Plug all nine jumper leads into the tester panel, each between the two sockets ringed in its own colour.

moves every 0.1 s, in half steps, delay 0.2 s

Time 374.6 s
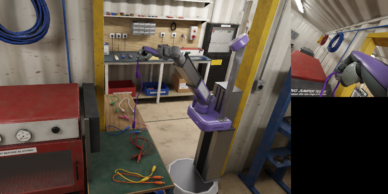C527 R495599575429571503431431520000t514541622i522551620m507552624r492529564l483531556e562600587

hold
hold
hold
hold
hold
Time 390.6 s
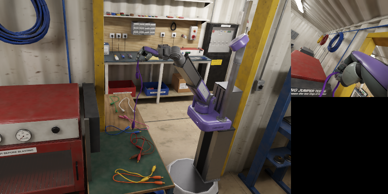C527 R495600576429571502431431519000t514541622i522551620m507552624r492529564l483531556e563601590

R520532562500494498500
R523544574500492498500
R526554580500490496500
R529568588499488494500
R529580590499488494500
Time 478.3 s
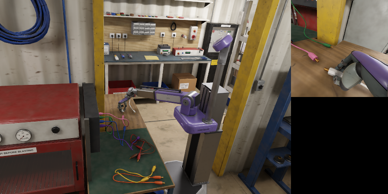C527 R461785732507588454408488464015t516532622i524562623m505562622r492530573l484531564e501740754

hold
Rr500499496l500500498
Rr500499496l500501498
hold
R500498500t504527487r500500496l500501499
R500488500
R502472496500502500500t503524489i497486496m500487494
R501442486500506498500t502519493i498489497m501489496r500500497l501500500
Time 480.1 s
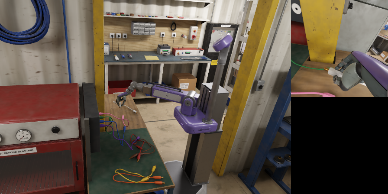C527 R457749696492590457401497513015t516532621i524561622m506562623r492529564l483531556e513705705

R491442380498552496500
R491442382496552496500
R491444384496552496500
R489444385496552496500
R485442385496554498500
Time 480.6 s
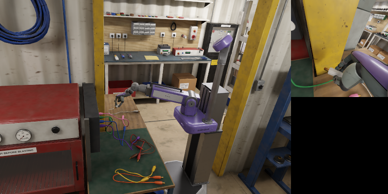C527 R454734666478590462416503555015t516532622i523562622m506562623r492529564l483531556e515693669

R475440390494554499500
R464440395494554499500
R443440409494552499500
R427444429492546497500
R421464451492536497500
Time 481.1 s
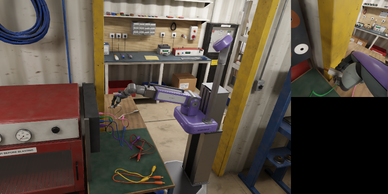C527 R447720638464589472450507586015t516532622i523562622m506562623r492529564l483531556e503679634

R425486471494526497500
R449508489496514498500
R470516497
R490512501
hold
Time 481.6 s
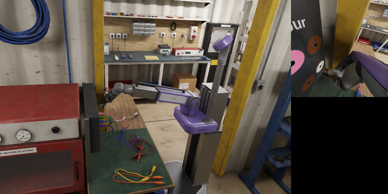C527 R430715628460589478473512596015t516532622i523562622m506562623r492529564l483531556e484675622

hold
hold
hold
R502498504
R503498506
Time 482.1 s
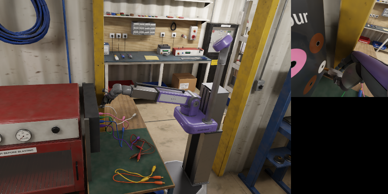C527 R429716628460589477473512595015t516532622i523562622m506562623r492529564l483531556e483676622

hold
hold
hold
hold
Rm499485493
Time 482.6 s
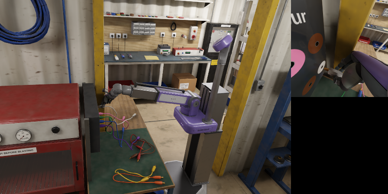C527 R429716629460589477473512595015t516532622i523562622m506562623r492529564l483531556e483676623

hold
R496496502502502498500
R490496499501506494500
R486496497501504494500
R486498497
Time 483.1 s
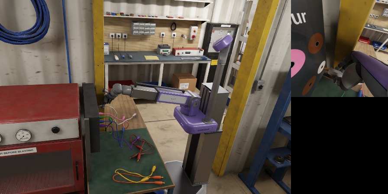C527 R429716629460589478474512596015t516532621i523562622m505562623r492529564l483531556e481675622

R488498499
R490498499
R492498501
R494498501t504527488m501484492
R496498500
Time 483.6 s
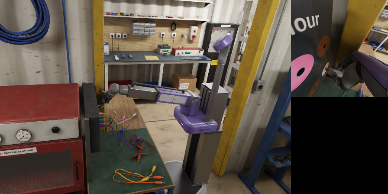C527 R425716628462590479475512596015t515532621i523562622m505562623r492529564l483531556e477675621

hold
hold
hold
R496498498t504533484i497482495m498482491
R492498499t506542475i496476491m497477487
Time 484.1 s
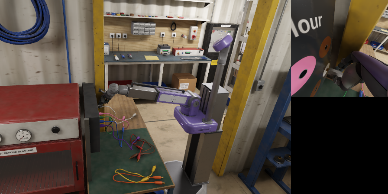C527 R425716628462590479475512596015t516531622i523561622m507562623r492529564l483531556e477675621

R492498497t506543473i496475490m497476486
R492500497
R489500493t507544472
R487500491
R485502489
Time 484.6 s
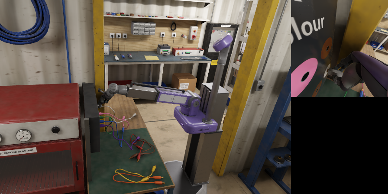C527 R423716628462590479476512596014t515532622i526560622m507562622r492529564l483531556e475675620

R483502488
R481502486
R479504486
R479504486
hold
